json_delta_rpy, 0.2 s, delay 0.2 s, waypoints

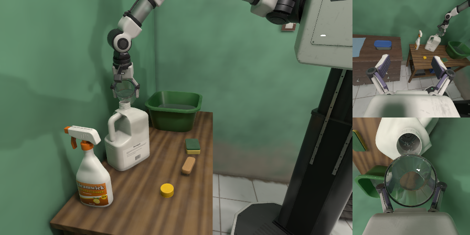R 567 -569 277, -12 -21 -97, 86 -50 0, 76. L 546 278 524, 51 -81 -28, -82 -56 14, 96. Camera 849 184 517, -53 -75 -40, -82 57 2

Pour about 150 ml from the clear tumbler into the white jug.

{"right": {"position": {"x": 0.1, "y": 0.2, "z": 2.9}, "rotation": {"roll": -1.0, "pitch": 0.5, "yaw": 0.1}, "grip": 0.69}, "left": {"position": {"x": 0.5, "y": -0.2, "z": -0.1}, "rotation": {"roll": 0.0, "pitch": -0.1, "yaw": 0.0}}}
